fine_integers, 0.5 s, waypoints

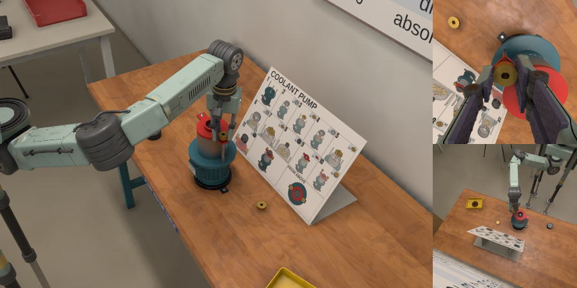R 764 -102 984, 0 0 -100, -80 60 0, 26. Base. Camera 393 -960 1809, 28 68 -68, 93 -38 0
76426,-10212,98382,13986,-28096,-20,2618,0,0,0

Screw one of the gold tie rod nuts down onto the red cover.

76422,-10191,98393,21192,-23147,0,4134,-17,18,1
